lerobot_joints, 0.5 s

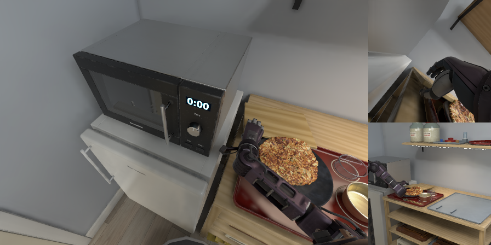R joints 0 42 -23 111 -42 -66 88, 497 -342 860, 59 -38 -71, 56 -44 70, 38, tips 13 15 105, 18 65 105, 3 66 105, -11 68 102, -23 70 92. Torso joints 663. Base. Head -10 48. Camera 127 -16 1382, 65 -11 -75, -17 -98 0
{"j1.pos": 0.3, "j2.pos": 42.0, "j3.pos": -23.3, "j4.pos": 110.5, "j5.pos": -42.2, "j6.pos": -66.0, "j7.pos": 87.9, "grip.pos": 47, "thumb_x.pos": 12.7, "thumb_y.pos": 14.6, "thumb_z.pos": 104.5, "index_x.pos": 17.8, "index_y.pos": 64.8, "index_z.pos": 105.3, "middle_x.pos": 3.1, "middle_y.pos": 66.1, "middle_z.pos": 105.2, "ring_x.pos": -10.8, "ring_y.pos": 68.1, "ring_z.pos": 102.1, "little_x.pos": -23.4, "little_y.pos": 69.5, "little_z.pos": 91.9, "t1.pos": 663.3, "forward.pos": 0.0, "left.pos": 0.0, "turn_left.pos": 0.0, "pan.pos": -10.0, "tilt.pos": 48.5}

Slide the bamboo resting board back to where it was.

{"j1.pos": 0.6, "j2.pos": 41.6, "j3.pos": -23.3, "j4.pos": 108.8, "j5.pos": -43.2, "j6.pos": -64.8, "j7.pos": 89.1, "grip.pos": 47, "thumb_x.pos": 12.2, "thumb_y.pos": 17.0, "thumb_z.pos": 104.9, "index_x.pos": 17.8, "index_y.pos": 62.7, "index_z.pos": 105.2, "middle_x.pos": 3.1, "middle_y.pos": 62.4, "middle_z.pos": 105.2, "ring_x.pos": -10.8, "ring_y.pos": 63.1, "ring_z.pos": 102.2, "little_x.pos": -23.4, "little_y.pos": 65.5, "little_z.pos": 91.9, "t1.pos": 663.2, "forward.pos": 0.0, "left.pos": 0.0, "turn_left.pos": 0.0, "pan.pos": -10.0, "tilt.pos": 48.5}
